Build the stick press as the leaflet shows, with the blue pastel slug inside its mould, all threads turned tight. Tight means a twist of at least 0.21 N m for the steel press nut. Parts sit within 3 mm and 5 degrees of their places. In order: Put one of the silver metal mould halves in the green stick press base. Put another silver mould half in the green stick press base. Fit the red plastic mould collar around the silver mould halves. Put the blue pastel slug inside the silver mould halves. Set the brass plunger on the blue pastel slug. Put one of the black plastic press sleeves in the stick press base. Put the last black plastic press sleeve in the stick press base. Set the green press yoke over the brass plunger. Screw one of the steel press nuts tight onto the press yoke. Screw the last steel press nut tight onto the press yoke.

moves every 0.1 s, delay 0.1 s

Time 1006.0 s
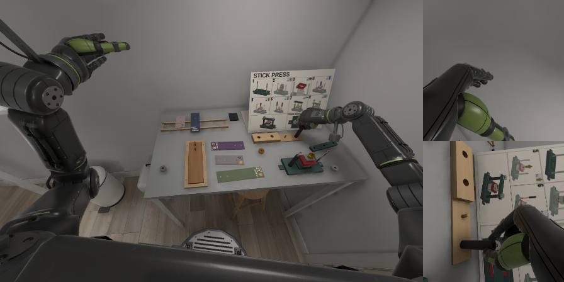C551 R614623374525590534419501559004t515532624i516559626m507543573r490540565l479539558e616580271 L438530356562505578578496438096t515512623i521394624m504394625r487393622l472396602e404598290

Rm500500497r500500497e492511503
R500498499501500499500t501512497m500500497r500500497l500500498e489516504
Ri502487496m500500497r500500497l500500498e488516504
R500498499e487514506
R500498499m500500497r500501497l500501498e485514507
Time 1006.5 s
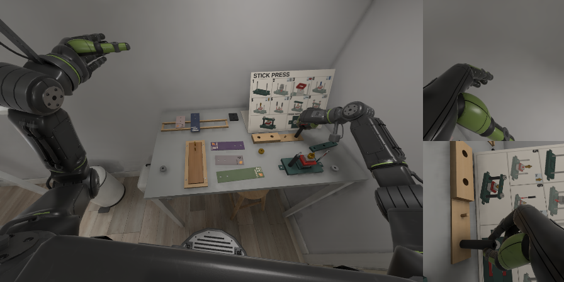C551 R614623374526590535419501558004t515532624i516559626m507544569r490540560l479539555e612586272 L438530356562505578578496438096t515512623i521394624m504394625r487393622l472396602e404598290

Re485514507
R501499499m500500497r500501498l500501498e484513508
Re483511509
R500499499500501500500m500501497r500501499l500501499
hold
